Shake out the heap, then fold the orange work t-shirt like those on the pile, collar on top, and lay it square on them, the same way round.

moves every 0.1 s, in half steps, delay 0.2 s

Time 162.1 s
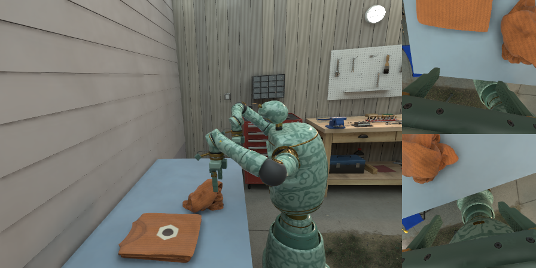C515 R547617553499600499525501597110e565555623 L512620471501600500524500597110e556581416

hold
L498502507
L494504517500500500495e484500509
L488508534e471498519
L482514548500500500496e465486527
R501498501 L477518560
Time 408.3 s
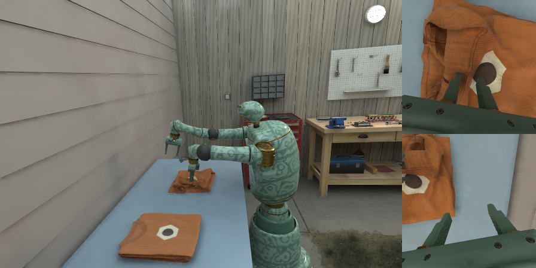C515 R436630611474597503403475495071e514602632 L471669586483599503513499599030e499595517

L506440495
L509434497500500500518
L513434499
L518436499500500500512
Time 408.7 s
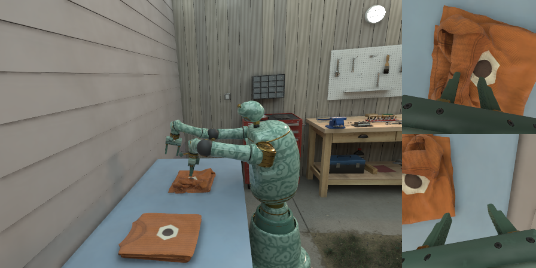C515 R436630611474597503403475495071e514602632 L472656585482598502512500599048e500586515

L526438498
L531438498500500500513
L538440500
L544442500499500499513
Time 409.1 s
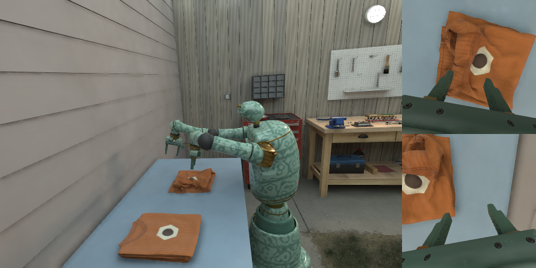C515 R436630611474597503403475495071e514602632 L477644585482598502512500599072e502579513

L548442501
L551444501500500500509
L551452501
L548460501500500500505
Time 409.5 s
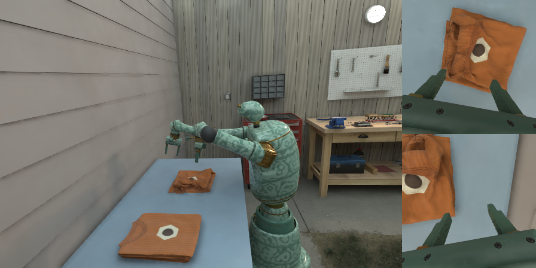C515 R436630611474597503403475495071e514602632 L486631585482598502512500599095e506569512

L538470502
L527480502
L514490500
hold
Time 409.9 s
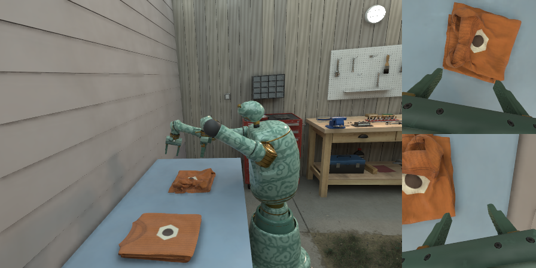C515 R436630611474597503403475495071e514602632 L495623585482598502512500599100e510561511

hold
R501498501
R503498503 L501498501 B500500501
R503500506 L501498504500502500500 B500499503
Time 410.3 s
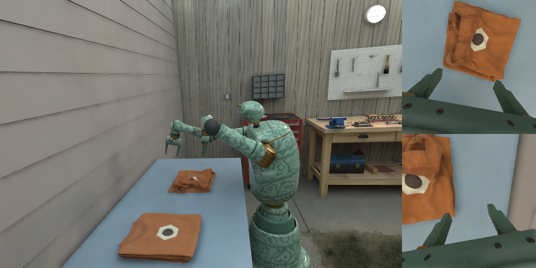C515 R436630611474597503403475495071e514602632 L496622585482598502512500599100e511560512

R503500509500502500500 L501498504 B500499504
R504498513 L501500507500502500500 B499499506
R505498514500504500500 L503500509500504500500 B499498508
R507500519 L504498510500504500500 B499498510
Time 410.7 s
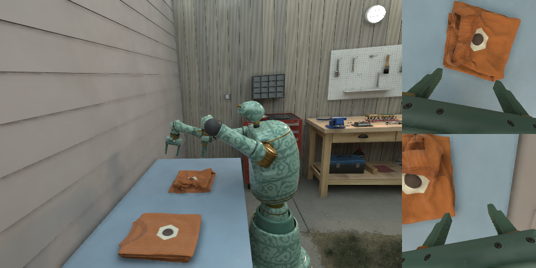C515 R436630611474597503403475495071e514603633 L496622585482598502512500599100e511560512

R505500523500504500500 L501498513500504500500 B499498511
R506500524500506500500 L501500516500504500500 B499497512
R509498527500506500500e502506531 L502500517500506500500 B499497514
R510498531500506500500 L504498518500506500500 B499497516
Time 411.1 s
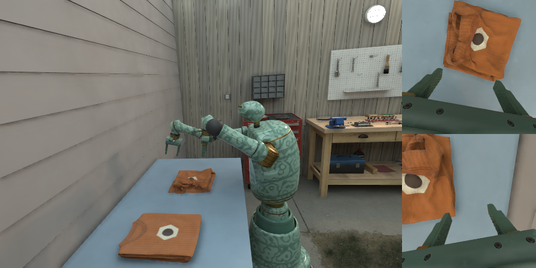C515 R436630611474597503403474495071e512604634 L496622585482598502512500599100e513561512

R509498533500506500500 L502498517500506500500 B499496517
R509500536500508500500 L502498520500508500500 B499496518
R510500540500508500500 L504500524500508500500 B499496519
R512500539500508500500 L504500524500508500500 B499495520
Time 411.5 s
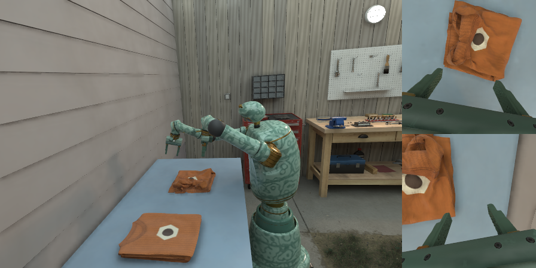C515 R436629611474596503404474495071e510606638 L496622585483598502512500599100e516562512

R510498540500508500500 L502498523501508501500 B498495521
R512500544499508499500 L502498526501510501500 B498495522
R513500543499510499500 L505500526500510500500 B499495522
R513500546501510499500 L503500527500508500500 B499495523
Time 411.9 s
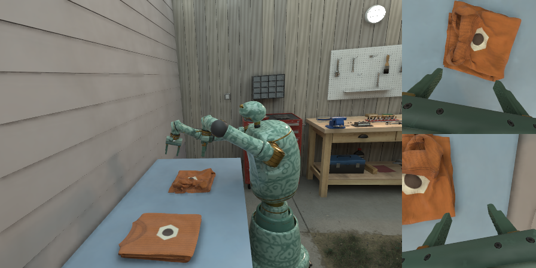C515 R436630611474596503404474495071e508608641 L496622585482598502512500599100e520563512

R511500547501510499500 L501500527500510500500 B498495524
R513498546500510500500 L502498526500510500500 B498495524
R513498546500508500500 L505498528500510500500 B498495524
R510500548500508500500 L502498528500508500500 B498494524
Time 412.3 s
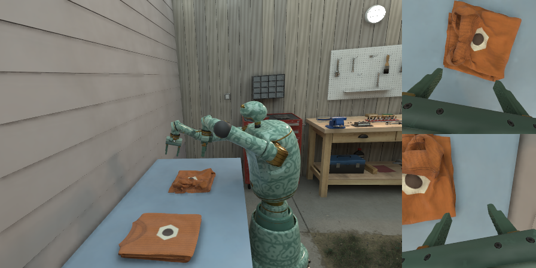C515 R436630611474597503403474496071e504610644 L496622585483598502513500599100e524564513

R511500547500510500500 L503500527500510500500 B499494524
R514498547499510499500 L503498527501510501500 B499495524
R513500546500510497500 L502498526501508501500 B498495523
R512500544501510499500 L504500524500508500500 B498495522
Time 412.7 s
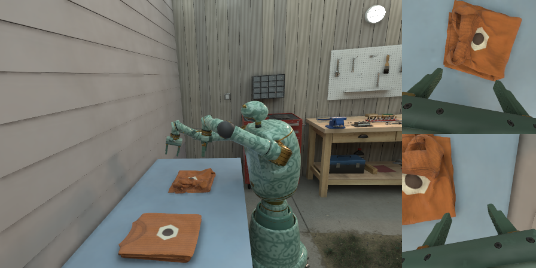C515 R436630611474596503404474495071e501611648 L496622585483598502513500599100e528566515

R512498544500508500500 L503500527499510501500 B499495522
R509498541500508500500 L502498526500508500500 B499495521
R509500538500508500500 L502498523500508500500 B498496520
R510498537500508500500e509506527 L504498521500508500500 B498496520
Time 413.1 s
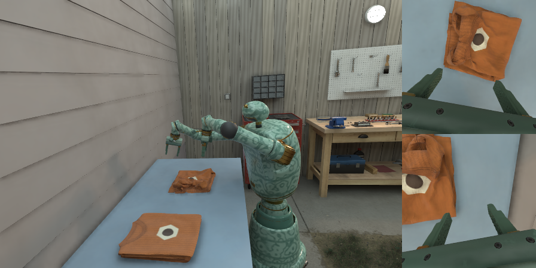C515 R436630611474597503404474495071e499611651 L496622585482598502513500599100e532567516

R512498536500508500500 L505500520500508500500 B499496519
R508500534500506500500 L502500520500506500500 B499496517
R508502531500506500500 L501500518500506500500 B499496515
R508498529500506500500 L502498517500506500500 B499497514
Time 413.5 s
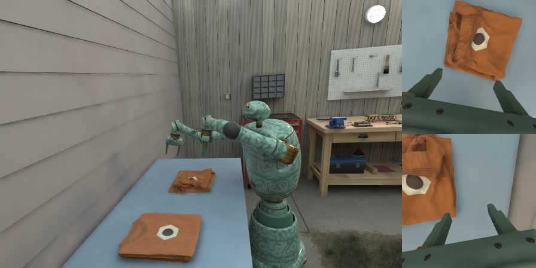C515 R436629611474596503404474495071e496612652 L496622585483598502513500599100e536568517

R508498526501506499500 L504498516500506500500 B499497513
R505498520 L503500511501504501500 B499498512
R504498518499504499500 L501498510501502501500 B499498510
R505498514 L501498510500502500500 B499498508
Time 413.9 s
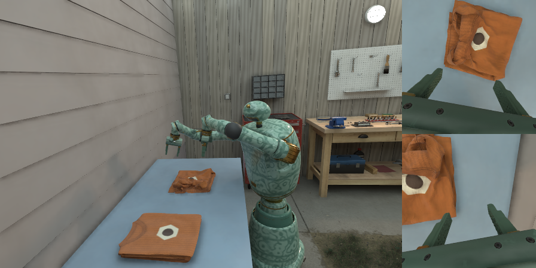C515 R436630611474596503404474495071e495611654 L496622585483598502513500599100e538569519

R505498511500502500500 L501498507500502500500 B500498506
R504500510 L503500506500502500500 B500499504
R501500504 L500500503500502500500 B500500503
hold
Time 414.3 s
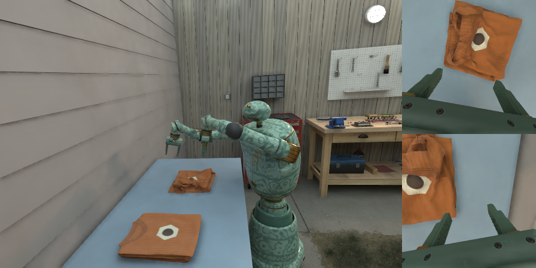C515 R436630611474597503403474495071e494611655 L496622585483598502512500599100e540569519

R501498501
hold
hold
hold
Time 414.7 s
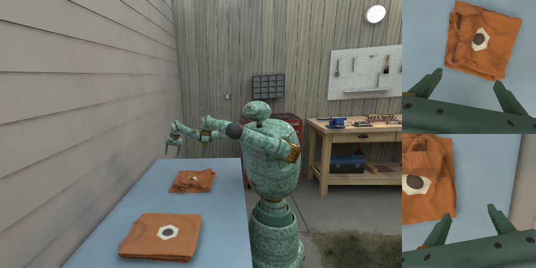C515 R436630610474597503403475494071e494611655 L496622585483598502512500599100e540569519

R503502497 L501502499500496500500
R503504494499502499497 L501506499501490499495
R506508492500502497500 L501512499501484499500
R507510487500502497500 L500514497501478499491
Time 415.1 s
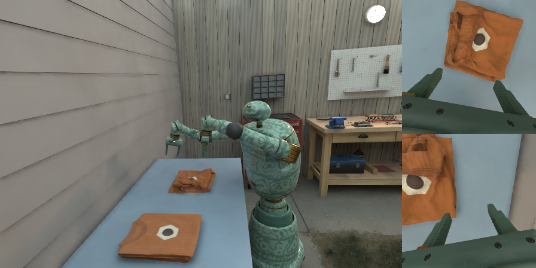C515 R436630610474597503403475495071e494611655 L496623585483598502510500600100e540569519

R508514485499502496500 L500518494501474499500
R508516485499504496496 L500520494503470497496
R509518483499504496500 L500522494503470497500
R509516483500504494500 L500522494503470497496
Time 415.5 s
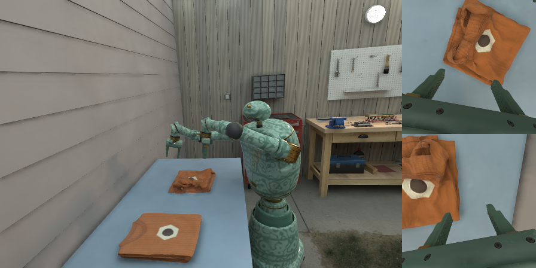C515 R438634607478597503403478497064e493612653 L496627584485599500489498599087e540569520

R509516483500504494500 L500522494503470497500
R509516483499504496497 L500520494503470497496
R509518483497504494500 L500522494503470497500
R509516483497502494500 L502522496503470497496e494512500
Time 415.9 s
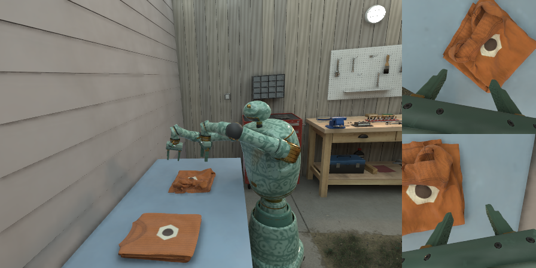C515 R439637603481598503402481500061e493613651 L495632583487599499469497595079e540570521

R509516483499502496500 L502522496503470497500
R509516483499504496496 L500522494503470497496e494512500
R509516483499504496500 L500522494503470497500e490520498
R509516483499504496500 L500522494503470497496e487526495
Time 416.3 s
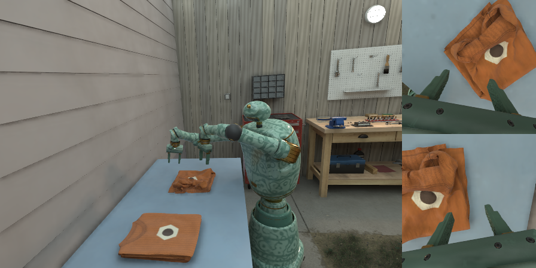C515 R441642599486599502401486503057e492614649 L495638581490599498445496583071e539572521

R509516483500504494500 L499520496503470497500e492520497
R509516483500504494497 L502520496503470497496
R509518483499502496500 L502522496501470499500
R509516483499502496500 L500522494503468497496
